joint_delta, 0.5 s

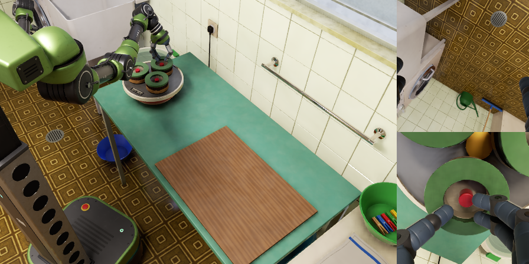R joints -21 55 48 -41 -103 -95, 733 -47 990, 1 0 -100, -28 96 0, 21, tips 0 -19 145, 12 19 147, -12 19 146. L joints 41 36 77 -30 -114 -46, 532 686 953, 33 34 -88, -94 6 -33, 126, tips 0 75 145, 12 -74 147, -12 -74 147. Torso joints 614. Base. Camera -372 -949 1981, 58 36 -73, 53 -85 0

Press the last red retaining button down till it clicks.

R500498491502508507484t500508500i500491500m500493500 B500500500
